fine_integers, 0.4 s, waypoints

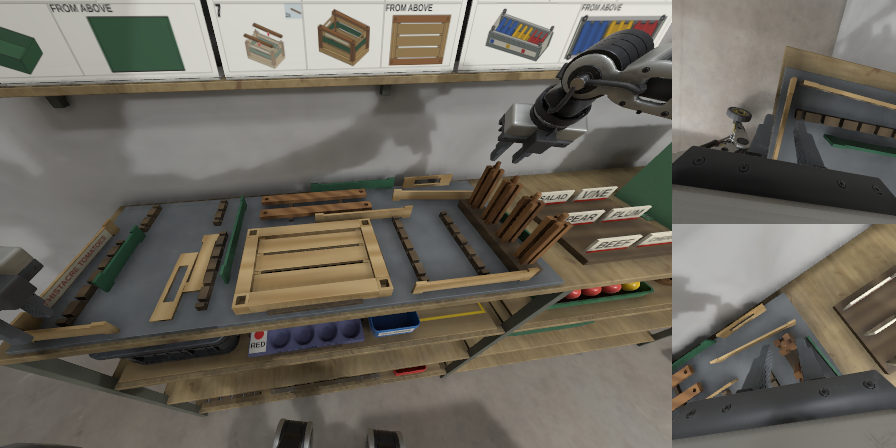R 606 -329 189, 51 -8 -86, -17 -99 -1, 34. L 221 487 75, -4 19 -98, 98 19 0, 29. Base. Camera 122 7 426, 71 6 -70, 8 -100 0
60552,-32926,18861,29773,-2588,8262,3367,22104,48654,7516,-18990,-23068,-1852,2917,0,0,0

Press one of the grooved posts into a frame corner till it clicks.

60716,-32852,18319,29759,-2581,8327,3367,22084,48638,7535,-18990,-23066,-1858,2917,0,-2,-4
